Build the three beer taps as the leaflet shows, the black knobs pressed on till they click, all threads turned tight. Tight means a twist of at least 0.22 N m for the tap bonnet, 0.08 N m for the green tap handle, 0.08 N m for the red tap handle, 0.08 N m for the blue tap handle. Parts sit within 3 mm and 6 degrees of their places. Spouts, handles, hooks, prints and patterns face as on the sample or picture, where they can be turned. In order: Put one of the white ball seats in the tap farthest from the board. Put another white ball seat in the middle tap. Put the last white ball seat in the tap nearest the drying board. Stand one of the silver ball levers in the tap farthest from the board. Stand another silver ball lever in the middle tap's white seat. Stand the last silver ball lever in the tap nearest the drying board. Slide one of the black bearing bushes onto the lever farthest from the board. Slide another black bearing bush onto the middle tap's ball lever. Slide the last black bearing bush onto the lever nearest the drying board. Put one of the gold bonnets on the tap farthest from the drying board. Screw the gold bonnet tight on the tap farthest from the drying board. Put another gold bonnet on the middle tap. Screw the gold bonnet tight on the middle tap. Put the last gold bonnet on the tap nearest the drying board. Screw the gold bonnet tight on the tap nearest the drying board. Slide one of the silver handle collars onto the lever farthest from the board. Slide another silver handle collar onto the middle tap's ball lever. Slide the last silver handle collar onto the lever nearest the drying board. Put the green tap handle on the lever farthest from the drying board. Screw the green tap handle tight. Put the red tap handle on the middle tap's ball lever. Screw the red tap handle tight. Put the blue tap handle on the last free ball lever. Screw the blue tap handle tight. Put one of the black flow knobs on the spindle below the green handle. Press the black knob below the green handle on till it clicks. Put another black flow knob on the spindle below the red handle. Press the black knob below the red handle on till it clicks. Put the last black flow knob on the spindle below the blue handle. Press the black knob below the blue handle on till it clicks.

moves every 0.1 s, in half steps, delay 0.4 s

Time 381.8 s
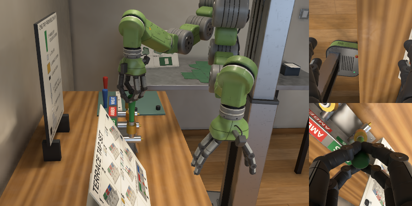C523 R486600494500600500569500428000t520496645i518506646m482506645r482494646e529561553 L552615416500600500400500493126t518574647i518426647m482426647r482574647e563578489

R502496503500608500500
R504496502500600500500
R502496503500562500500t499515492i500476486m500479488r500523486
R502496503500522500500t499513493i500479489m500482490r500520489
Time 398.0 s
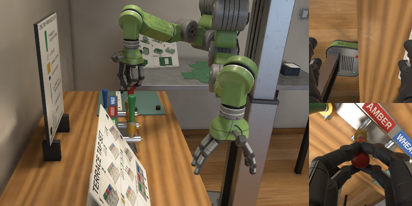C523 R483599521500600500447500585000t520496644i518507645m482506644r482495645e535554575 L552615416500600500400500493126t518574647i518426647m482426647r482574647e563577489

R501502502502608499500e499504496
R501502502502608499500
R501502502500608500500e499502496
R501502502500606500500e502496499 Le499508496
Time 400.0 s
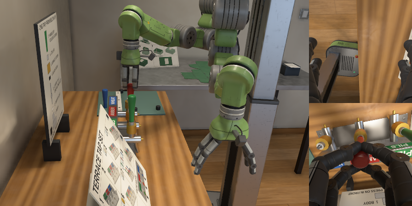C523 R483599521500600500476500403000t520495644i518507645m482506644r482495645e534559574 L552615416500600500400500493126t518574647i518426647m482426647r482574647e563578488

R503500500498606501500
R503500500500600500500
R502500499500562500500
hold
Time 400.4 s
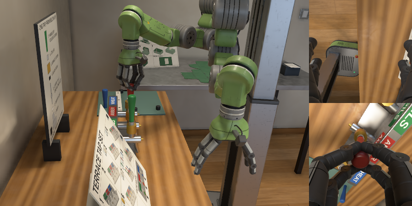C523 R483599521500600500409500459000t520495644i518507645m482506644r482495645e534560574 L552615416500600500400500493126t518574647i518426647m482426647r482574647e563578488

R503500500500502500500
R503500500500500500500
Rt499512494i500478488m500479489r500522487
Rt499506496i500485492m500486493r500515492
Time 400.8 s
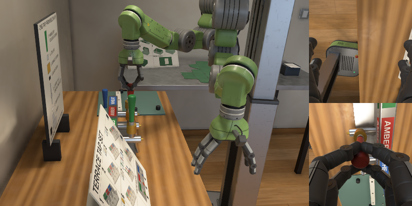C523 R483599521500600500400500496000t520495644i518507645m482506644r482495645e533563573 L552615417500600500400500493126t518574647i518426647m482426647r482574647e563578488

R503500500500498500500t499496500i500499498m500500499r500500498
Rt499488502i500510501m500510502r500489501
R503500500500496500500t499487503i500512502m500512502r500488501
R503500500t499488503i500513503m500514503r500487502
R503500500500490500500i500507502r500490502
R501498502500454500500t500499500i500502500m500502500r500497500e502486503 Le499502498
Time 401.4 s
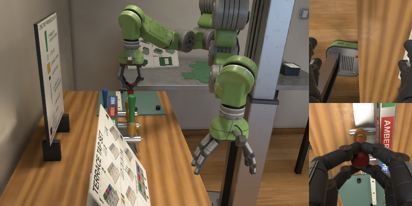C523 R483599521500600500400500496000t519493644i518507645m482506644r482493645e533563573 L552615416500600500400500493126t518574647i518426647m482426647r482574647e563578488

R502498503498416501500t500502500i500499500m500499500r500501500
R502498503497398500500r500503500
R502498503500394500500i500499500
R502498503500394500500
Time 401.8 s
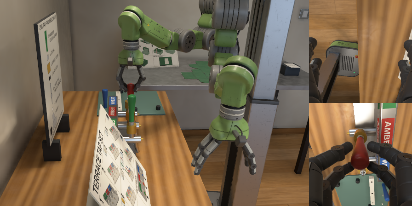C523 R483600521500600501401500487022t518480647i518519647m482519647r482480647e534561573 L552615416500600500400500493126t518574647i518426647m482426647r482574647e563578488

R503498500500394500500
R501498502500396500500
R502498503500396500500
R502498503500394500500
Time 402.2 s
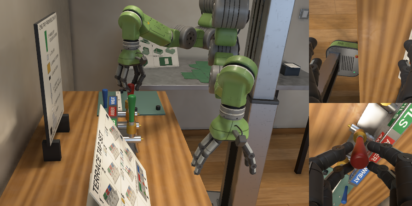C523 R483599521500600500446500416019t518483647i518518647m482518647r482482647e535558574 L552615416500600500400500493126t518574647i518426647m482426647r482574647e563578488

R502498503500394500500e500492500
R502498503500396500500e499502498
R501498502500396500500
R503498500500394500500e499496498
